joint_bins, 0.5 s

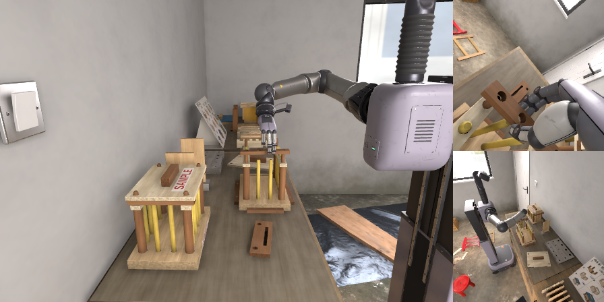R joints 143 76 37 121 133 62 120, 369 -164 213, -1 3 -100, 1 100 3, 20, tips 12 22 104, 20 54 105, 5 54 105, -8 36 47. Torso joints 806. Base. Camera 472 759 483, 4 -96 -28, -100 -4 -2

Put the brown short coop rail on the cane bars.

117 127 122 129 123 115 120 16 128 128 128 128 128 128 128 128 128 128 128 128 128 128 128 128
